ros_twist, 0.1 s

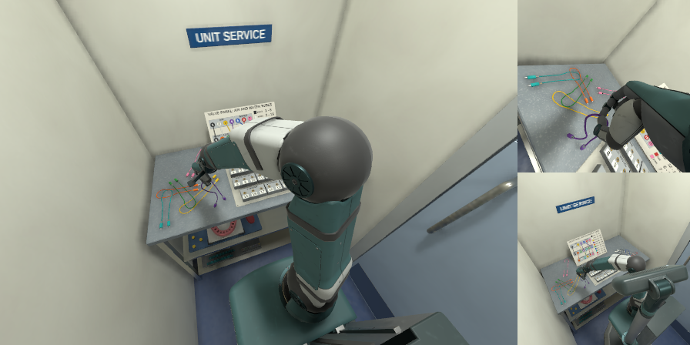R 506 208 206, 0 0 -100, 92 39 0, 0, tips 18 38 107, 20 51 108, 6 45 63. Base. Head -19 47. Camera 15 147 740, 65 -22 -73, -32 -95 0

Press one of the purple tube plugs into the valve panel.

twist: {linear: {x: -0.012, y: 0.138, z: -0.186}, angular: {x: 0.05, y: -0.01, z: 0.31}}
gripper: {position: 0.000}
thumb: {thumb_x: 0.000, thumb_y: 0.000, thumb_z: 0.000}
index: {index_x: 0.000, index_y: 0.000, index_z: 0.000}
middle: {middle_x: 0.000, middle_y: 0.000, middle_z: 0.000}
cmd_vel: {linear: {x: 0.000, y: 0.000}, angular: {z: 0.00}}
head: {pan: 0.00, tilt: 0.00}
